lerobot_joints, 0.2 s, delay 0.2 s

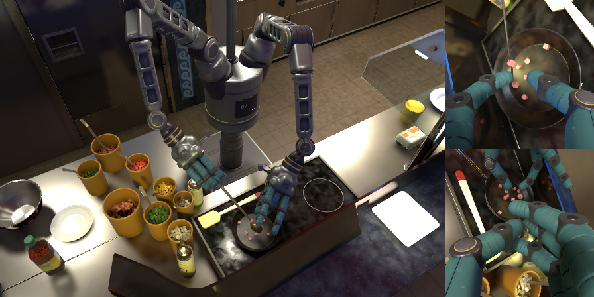R joints 66 20 28 113 50 32 -76, 668 -477 1188, 66 39 -65, 75 -35 56, 0, tips 0 -8 230, 37 -4 228, 0 16 236, -37 -5 228. L joints -29 69 -17 75 -108 -36 104, 818 -346 1040, 18 -71 -69, -72 38 -58, 24, tips 0 27 232, 37 -164 207, 0 -25 235, -37 -164 206. Torso joints 229. Camera 1389 -845 2359, -56 31 -77, 49 87 0
{"right_j1.pos": 66.2, "right_j2.pos": 19.6, "right_j3.pos": 28.3, "right_j4.pos": 113.4, "right_j5.pos": 49.7, "right_j6.pos": 31.5, "right_j7.pos": -76.0, "right_grip.pos": 0, "right_thumb_x.pos": 0.0, "right_thumb_y.pos": -7.7, "right_thumb_z.pos": 230.1, "right_index_x.pos": 36.8, "right_index_y.pos": -4.5, "right_index_z.pos": 228.3, "right_middle_x.pos": 0.0, "right_middle_y.pos": 15.8, "right_middle_z.pos": 235.6, "right_ring_x.pos": -36.8, "right_ring_y.pos": -4.5, "right_ring_z.pos": 228.3, "left_j1.pos": -29.0, "left_j2.pos": 69.1, "left_j3.pos": -16.9, "left_j4.pos": 75.1, "left_j5.pos": -108.5, "left_j6.pos": -35.6, "left_j7.pos": 104.5, "left_grip.pos": 12, "left_thumb_x.pos": 0.0, "left_thumb_y.pos": 27.2, "left_thumb_z.pos": 231.8, "left_index_x.pos": 36.8, "left_index_y.pos": -164.0, "left_index_z.pos": 206.6, "left_middle_x.pos": 0.0, "left_middle_y.pos": -24.8, "left_middle_z.pos": 234.9, "left_ring_x.pos": -36.8, "left_ring_y.pos": -163.7, "left_ring_z.pos": 206.4, "t1.pos": 228.6}

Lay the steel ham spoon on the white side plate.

{"right_j1.pos": 66.4, "right_j2.pos": 19.7, "right_j3.pos": 28.4, "right_j4.pos": 113.4, "right_j5.pos": 49.9, "right_j6.pos": 31.6, "right_j7.pos": -76.3, "right_grip.pos": 0, "right_thumb_x.pos": 0.0, "right_thumb_y.pos": 5.8, "right_thumb_z.pos": 224.1, "right_index_x.pos": 36.9, "right_index_y.pos": -3.7, "right_index_z.pos": 228.4, "right_middle_x.pos": 0.0, "right_middle_y.pos": -17.1, "right_middle_z.pos": 218.6, "right_ring_x.pos": -36.9, "right_ring_y.pos": -3.7, "right_ring_z.pos": 228.4, "left_j1.pos": -29.6, "left_j2.pos": 69.7, "left_j3.pos": -17.4, "left_j4.pos": 73.7, "left_j5.pos": -108.9, "left_j6.pos": -36.0, "left_j7.pos": 105.9, "left_grip.pos": 13, "left_thumb_x.pos": 0.0, "left_thumb_y.pos": 27.3, "left_thumb_z.pos": 231.7, "left_index_x.pos": 36.9, "left_index_y.pos": -164.4, "left_index_z.pos": 206.2, "left_middle_x.pos": 0.0, "left_middle_y.pos": -25.8, "left_middle_z.pos": 234.9, "left_ring_x.pos": -36.9, "left_ring_y.pos": -164.1, "left_ring_z.pos": 206.1, "t1.pos": 228.7}
